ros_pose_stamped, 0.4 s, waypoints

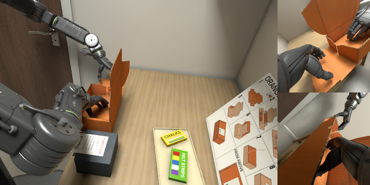R 398 47 863, 36 -11 -93, 36 93 3, 81, tips 13 -11 103, 18 88 104, 3 90 105, -10 90 102, -23 88 86. L 449 257 889, -12 -33 -94, -84 54 -9, 56, tips 13 -4 104, 18 -72 105, 3 -73 105, -11 -74 102, -23 -73 92. Base. Camera 394 -565 1442, 21 77 -60, 97 -21 7
right_pose: {position: {x: 0.3976, y: 0.0473, z: 0.8625}, orientation: {x: 0.180, y: 0.965, z: -0.022, w: 0.192}}
right_gripper: {position: 0.0806}
right_thumb: {thumb_x: 0.0128, thumb_y: -0.0110, thumb_z: 0.1030}
right_index: {index_x: 0.0177, index_y: 0.0882, index_z: 0.1043}
right_middle: {middle_x: 0.0030, middle_y: 0.0895, middle_z: 0.1052}
right_ring: {ring_x: -0.0104, ring_y: 0.0899, ring_z: 0.1024}
right_little: {little_x: -0.0234, little_y: 0.0878, little_z: 0.0857}
left_pose: {position: {x: 0.4495, y: 0.2566, z: 0.8887}, orientation: {x: 0.465, y: -0.867, z: 0.121, w: 0.132}}
left_gripper: {position: 0.0556}
left_thumb: {thumb_x: 0.0129, thumb_y: -0.0043, thumb_z: 0.1045}
left_index: {index_x: 0.0178, index_y: -0.0722, index_z: 0.1054}
left_middle: {middle_x: 0.0035, middle_y: -0.0727, middle_z: 0.1052}
left_ring: {ring_x: -0.0105, ring_y: -0.0739, ring_z: 0.1022}
left_little: {little_x: -0.0232, little_y: -0.0732, little_z: 0.0917}
base: {forward: 0.0000, left: 0.0000, turn_left: 0.000}

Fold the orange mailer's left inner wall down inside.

right_pose: {position: {x: 0.3974, y: 0.0452, z: 0.8549}, orientation: {x: 0.179, y: 0.965, z: -0.029, w: 0.190}}
right_gripper: {position: 0.0723}
right_thumb: {thumb_x: 0.0189, thumb_y: 0.0000, thumb_z: 0.1060}
right_index: {index_x: 0.0208, index_y: 0.0753, index_z: 0.1077}
right_middle: {middle_x: 0.0030, middle_y: 0.0894, middle_z: 0.1051}
right_ring: {ring_x: -0.0104, ring_y: 0.0895, ring_z: 0.1025}
right_little: {little_x: -0.0233, little_y: 0.0881, little_z: 0.0859}
left_pose: {position: {x: 0.4215, y: 0.2764, z: 0.8901}, orientation: {x: 0.367, y: -0.920, z: 0.139, w: -0.004}}
left_gripper: {position: 0.0393}
left_thumb: {thumb_x: 0.0129, thumb_y: -0.0207, thumb_z: 0.1038}
left_index: {index_x: 0.0178, index_y: -0.0639, index_z: 0.1053}
left_middle: {middle_x: 0.0035, middle_y: -0.0667, middle_z: 0.1050}
left_ring: {ring_x: -0.0105, ring_y: -0.0716, ring_z: 0.1022}
left_little: {little_x: -0.0232, little_y: -0.0732, little_z: 0.0913}
base: {forward: 0.0001, left: -0.0001, turn_left: 0.000}
